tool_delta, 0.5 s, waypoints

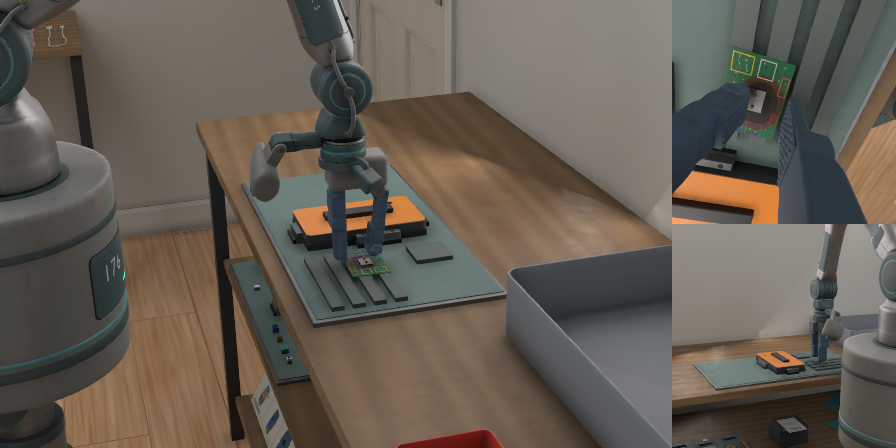R -11 665 1480, -1 100 -1, -98 -1 -22, 31. Base. Camera 706, -1 39 92, 100 4 0

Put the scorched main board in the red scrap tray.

R500500510500500500500 B500500500
